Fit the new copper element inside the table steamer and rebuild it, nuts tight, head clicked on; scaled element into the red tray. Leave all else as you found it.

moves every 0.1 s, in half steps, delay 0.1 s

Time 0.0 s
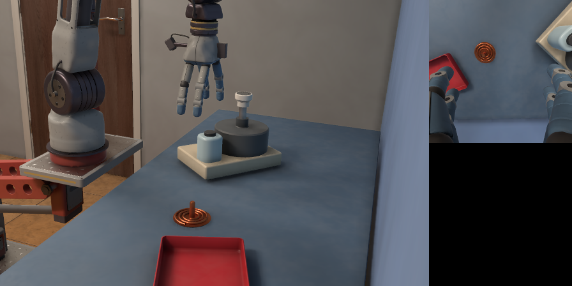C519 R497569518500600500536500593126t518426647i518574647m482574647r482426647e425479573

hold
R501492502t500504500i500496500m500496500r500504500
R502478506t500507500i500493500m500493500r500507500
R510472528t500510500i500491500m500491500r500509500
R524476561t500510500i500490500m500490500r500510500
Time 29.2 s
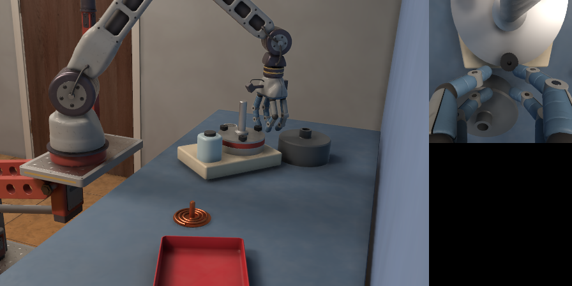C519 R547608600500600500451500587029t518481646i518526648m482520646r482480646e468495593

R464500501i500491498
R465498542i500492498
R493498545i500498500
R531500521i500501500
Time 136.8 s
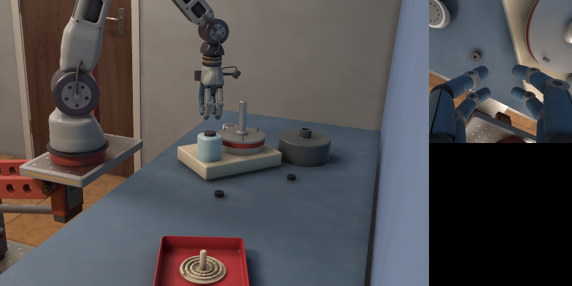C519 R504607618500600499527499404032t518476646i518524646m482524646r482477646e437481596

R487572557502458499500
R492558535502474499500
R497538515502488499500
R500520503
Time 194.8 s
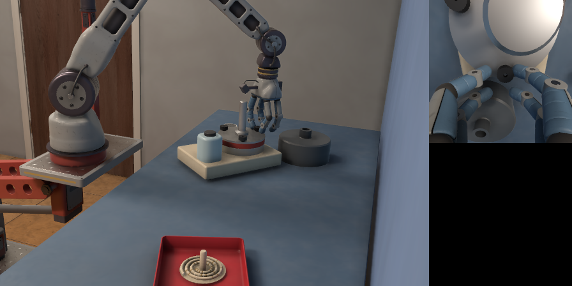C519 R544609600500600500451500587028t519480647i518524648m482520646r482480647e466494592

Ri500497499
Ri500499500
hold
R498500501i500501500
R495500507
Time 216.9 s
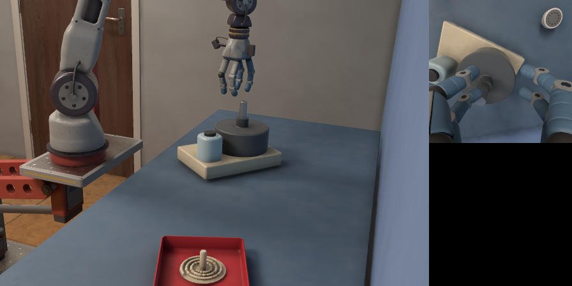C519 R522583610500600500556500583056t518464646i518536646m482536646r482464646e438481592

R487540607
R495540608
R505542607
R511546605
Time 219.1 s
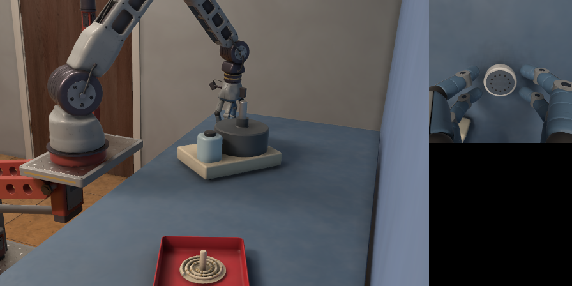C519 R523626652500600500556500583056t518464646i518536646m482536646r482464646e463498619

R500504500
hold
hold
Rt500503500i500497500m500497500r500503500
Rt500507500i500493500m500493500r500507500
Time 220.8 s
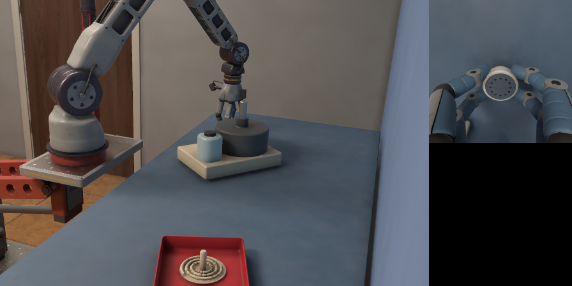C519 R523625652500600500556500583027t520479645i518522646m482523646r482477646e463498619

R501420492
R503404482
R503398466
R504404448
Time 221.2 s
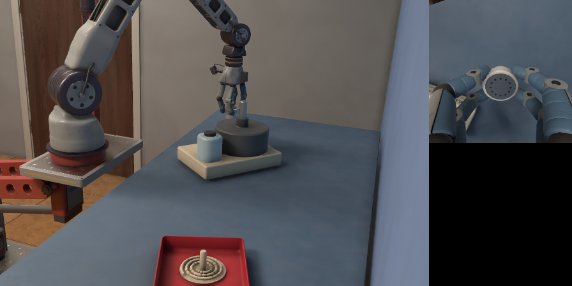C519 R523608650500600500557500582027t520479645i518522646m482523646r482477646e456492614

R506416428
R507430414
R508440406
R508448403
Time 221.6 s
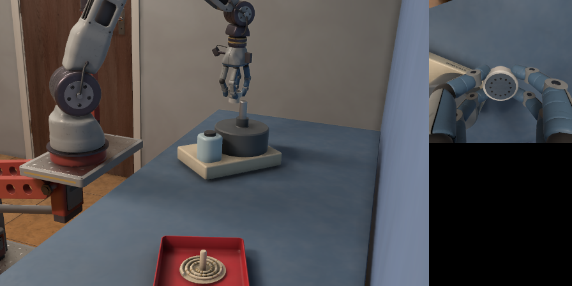C519 R524592635500600500556499583027t520479645i518522646m482523646r482477646e448486604

R508450400
R507450398
R507450398
R508450400
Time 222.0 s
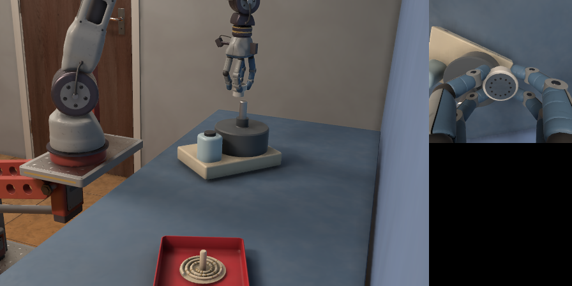C519 R526581614500600500556499583027t520479645i518522646m482523646r482477646e441482595

R509462404
R509480410500502500500
R505504431
R502520462
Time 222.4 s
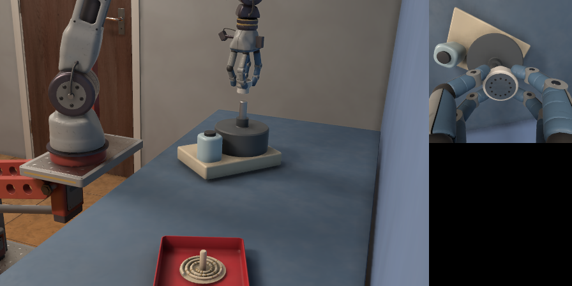C519 R527575595500600501557499582027t520479645i518522646m482523646r482477646e438481589

R501524489
R502514499
hold
hold
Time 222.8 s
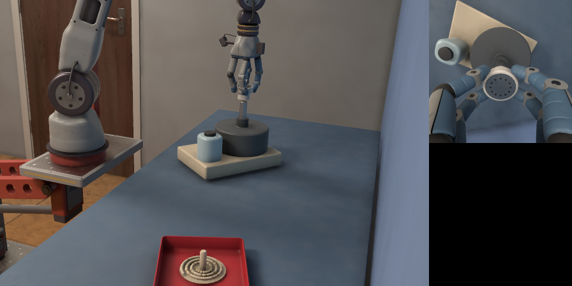C519 R527578592500600500557500582027t520479645i518522646m482523646r482477646e439481588

R498506501t498529485i501457475m501456474r501544474
R498512501i501457475m501456474r501544474
R500518503i501457475m501456474r501544474
R501518502i501457475m501456474r501543474
R500518500i501457475m501456474r501543474
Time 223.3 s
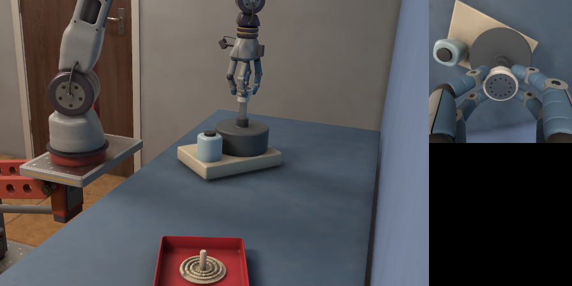C519 R527580592500600500557500582027t519479646i518522646m482523646r482477646e440481588

R500520500i501457475m501456474r501543475
R498518501i501457475m501456474r501543475
R498520501i501457475m501456474r501543475
R498518501i501457475m501456474r501543475
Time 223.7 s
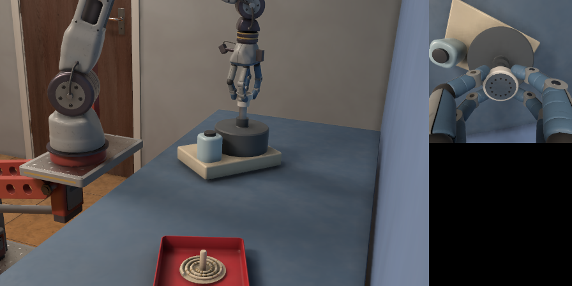C519 R527584592500600500557500582027t519479646i518522646m482523646r482477646e441482588

R498524501i501457475m501456474r501543475
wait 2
R498518501
R498514501
R498510501
R498504501
R498500501
R498498501
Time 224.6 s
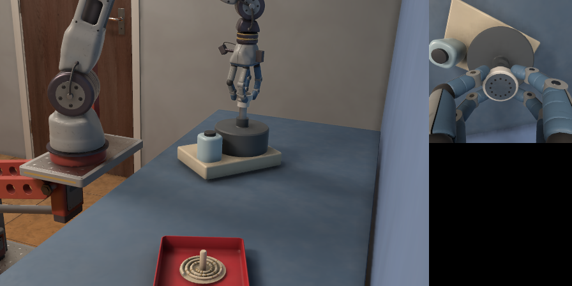C519 R527584592500600500557500582027t519479645i518522645m482523646r482477645e441482588

R498496501
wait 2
Rt500523490i500466484m500465484r500534484
Rt500508497i500487496m500487496r500513496
Rt500499500i500499500m500500501r500500501
R498498501i500500499m500501500r500500501
Rt499500500i500500499r500500499
Rt499500499i500500499m500500499r500500499
Rt500498499i500502500m500502499r500498499
Rt500493500i500507500m500507500r500494500
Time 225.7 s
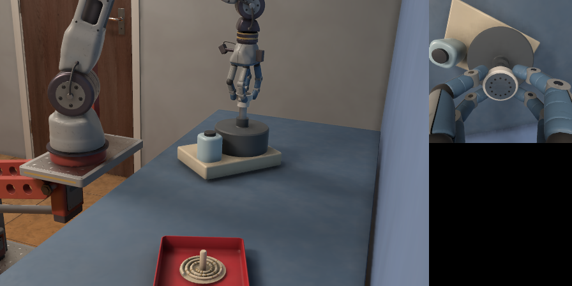C519 R527584592500600500557500582032t519476646i518525646m482525646r482474646e441482588

Rt500488501i500512501m500512500r500489501
hold
Ri500505501m500505501r500495501
Rt499499500m500501500r500499500
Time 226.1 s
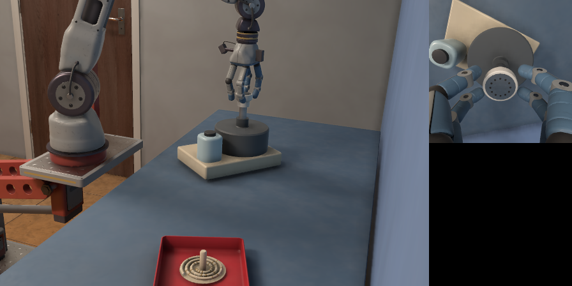C519 R527583592500600500557500582053t519465646i518534646m482535646r482465647e441482588

R500498500
R500486500
R499470498
R489446499
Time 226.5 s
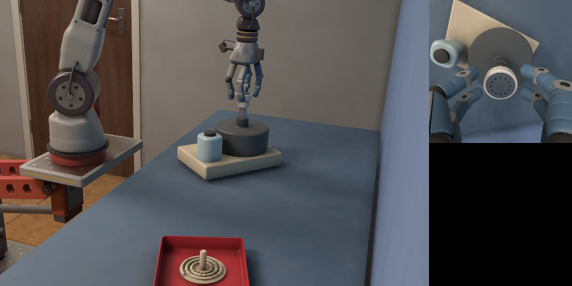C519 R527582592500600500557500582056t518464646i518536647m482536646r482464647e441482588

R475428497
R455420498
R443426497
R452444498
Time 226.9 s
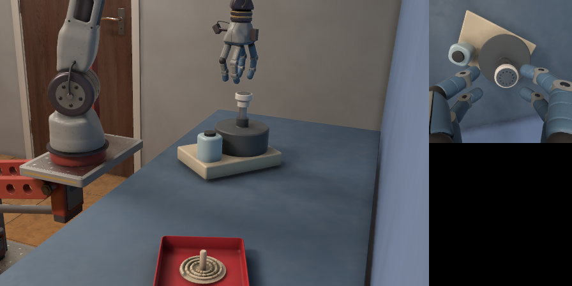C519 R521567592501600500557499582056t518464646i518536647m482536646r482464647e432479587

R467466498
R486486499
R494494499
hold
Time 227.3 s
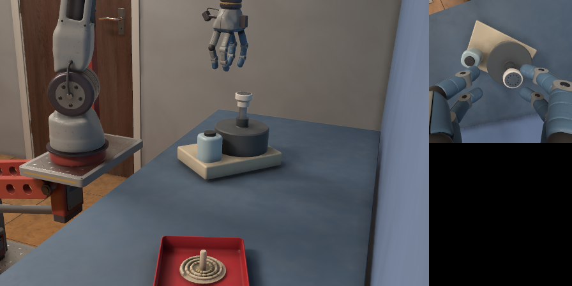C519 R515561592501600500557499582056t518464646i518536647m482536646r482464647e422477587

hold
hold
hold
hold
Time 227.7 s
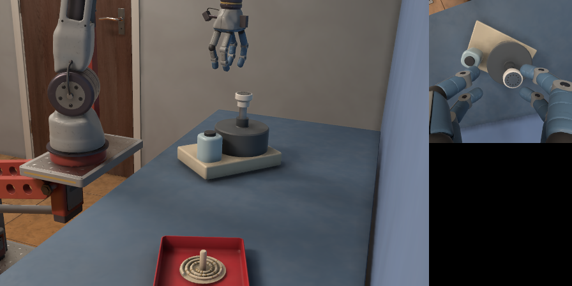C519 R515561592500600500557500582056t518464646i518536647m482536646r482464647e423477587

hold
hold
hold
hold
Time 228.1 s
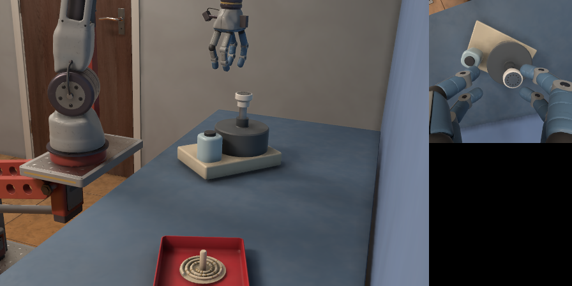C519 R515561592500600500557500582056t518464646i518536647m482536646r482464647e423477587

done
